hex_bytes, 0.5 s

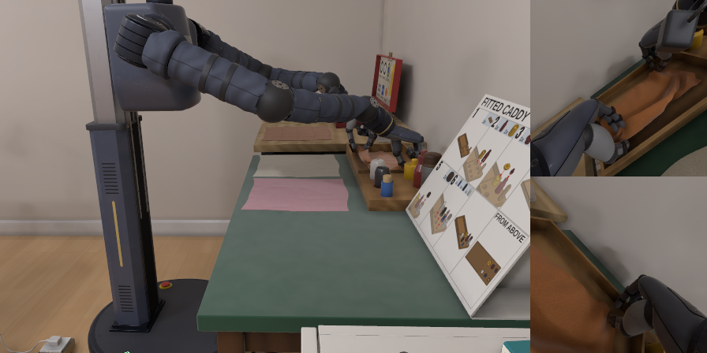R 402 371 1279, 22 98 -2, 96 -21 16, 6, tips 15 32 125, 15 62 126, 6 43 75, -10 40 66, -22 39 59. L 295 353 1468, -2 99 -12, -99 0 16, 21, tips 15 -29 124, 24 -64 126, 6 -65 125, -10 -41 65, -22 -39 59. Base. Camera 1150, -1 29 96, 100 3 0

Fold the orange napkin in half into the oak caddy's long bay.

800800800800800800E4F8008008007FC7F37F58008008008008008008008008008017BF7A483C7FD807C9A80080080080080080080080080080080080080D803805800800800
